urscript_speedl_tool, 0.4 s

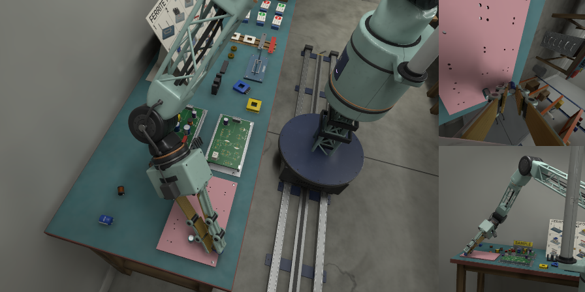R 38 728 185, 43 67 -60, 77 -62 -14, 22. Base. Camera 772, 6 84 55, 100 -7 0

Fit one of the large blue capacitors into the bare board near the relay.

speedl(in_tool([-0.003, 0.003, -0.003, 0.00, 0.00, 0.00]), a=5)
rq_move(255)
set_base([0.000, 0.000, -0.002])
